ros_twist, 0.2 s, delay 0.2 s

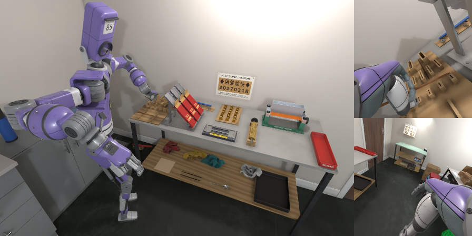R 175 -617 372, 17 19 -97, 76 -65 1, 88, tips 15 -5 124, 24 98 126, 6 98 125, -10 40 66. L 347 367 111, 0 16 -99, -56 -82 -13, 0, tips 17 -38 106, 19 -53 108, 6 -44 66, -10 -42 58. Base. Camera 254 -1124 881, 17 83 -54, 98 -20 -1

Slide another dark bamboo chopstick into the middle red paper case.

right_twist: {linear: {x: 0.000, y: 0.000, z: 0.000}, angular: {x: 0.00, y: 0.00, z: 0.00}}
right_gripper: {position: 0.088}
right_thumb: {thumb_x: 0.000, thumb_y: 0.000, thumb_z: 0.000}
right_index: {index_x: 0.000, index_y: 0.000, index_z: 0.000}
right_middle: {middle_x: 0.000, middle_y: 0.000, middle_z: 0.000}
right_ring: {ring_x: 0.000, ring_y: 0.000, ring_z: 0.000}
left_twist: {linear: {x: 0.066, y: -0.004, z: 0.254}, angular: {x: -0.15, y: 0.02, z: -0.05}}
left_gripper: {position: 0.000}
left_thumb: {thumb_x: -0.003, thumb_y: -0.011, thumb_z: -0.005}
left_index: {index_x: 0.000, index_y: 0.006, index_z: -0.003}
left_middle: {middle_x: 0.000, middle_y: 0.000, middle_z: 0.000}
left_ring: {ring_x: 0.000, ring_y: -0.002, ring_z: -0.006}
cmd_vel: {linear: {x: 0.000, y: 0.000}, angular: {z: 0.00}}
